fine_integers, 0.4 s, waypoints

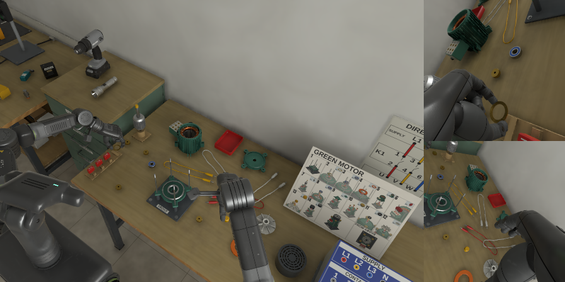R 422 -247 392, 0 0 -100, 82 58 0, 96, tips 15 -12 123, 21 106 124, 4 106 125, -13 107 122, -28 104 102. L 545 390 75, 1 1 -100, -72 69 0, 16, tips 15 -27 125, 15 -72 126, 6 -43 70, -10 -40 62, -21 -40 56. Base. Camera -36 -466 1225, 57 34 -75, 56 -83 5
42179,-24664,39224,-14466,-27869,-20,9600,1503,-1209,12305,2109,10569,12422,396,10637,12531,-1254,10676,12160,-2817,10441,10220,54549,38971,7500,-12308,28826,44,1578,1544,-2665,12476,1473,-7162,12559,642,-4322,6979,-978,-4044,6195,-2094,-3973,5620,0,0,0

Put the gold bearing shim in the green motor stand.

42196,-24737,39171,-14471,-27874,-39,9600,1492,-1200,12307,2112,10562,12425,393,10631,12533,-1256,10666,12164,-2816,10434,10224,53758,26291,15457,-8108,30396,-24,151,1445,-3166,12376,1500,-6819,12511,634,-4320,7054,-987,-4020,6232,-2052,-3980,5612,-1,-8,1
